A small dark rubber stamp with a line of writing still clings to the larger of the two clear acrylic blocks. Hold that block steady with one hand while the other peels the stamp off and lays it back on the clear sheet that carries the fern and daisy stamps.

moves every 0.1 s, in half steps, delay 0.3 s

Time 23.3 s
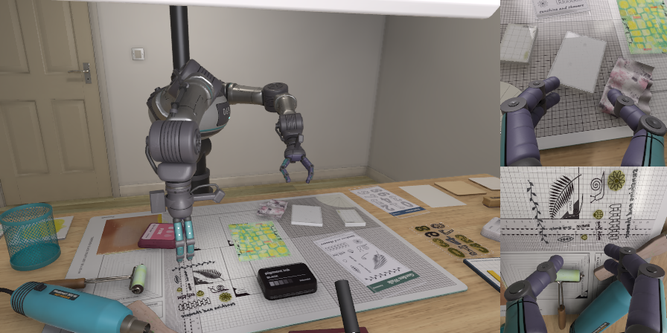C518 R474571361501600496535496406034t500477596i508522596m492522597e472514417 L531572445506567426400500492040t500526596i508475597m492475597e522531531

hold
hold
hold
hold
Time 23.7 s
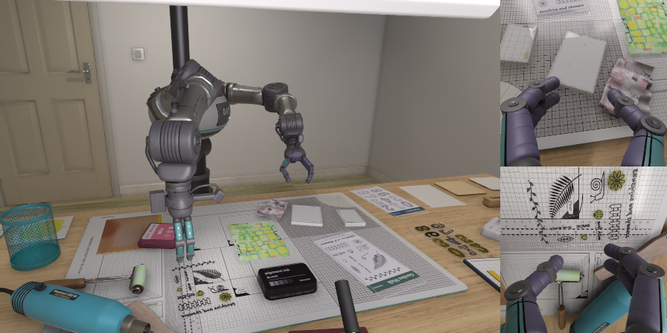C518 R474571361501600496535496406034t500477596i508522596m492522597e472514417 L531572445506567426400500492040t500526596i508475597m492475597e522531531

done
